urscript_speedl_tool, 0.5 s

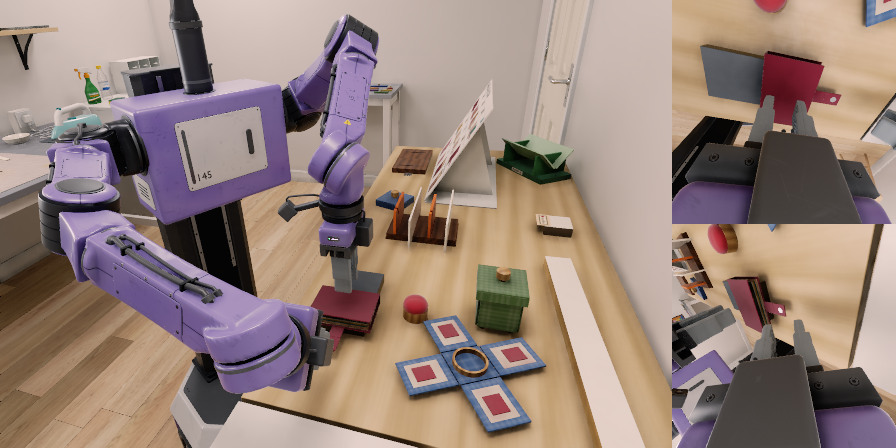R -51 428 435, 21 71 68, -21 71 -68, 26. L -4 412 577, 1 100 2, -30 2 -95, 26. Base. Camera 1303, -2 47 88, 100 5 0

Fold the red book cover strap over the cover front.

speedl(in_tool([-0.004, -0.009, 0.067, 0.00, 0.01, 0.01]), a=5) # right
rq_move(185) # right
speedl(in_tool([0.008, -0.183, -0.034, -0.42, 0.01, -0.01]), a=5) # left
rq_move(184) # left
set_base([0.000, 0.000, 0.000])
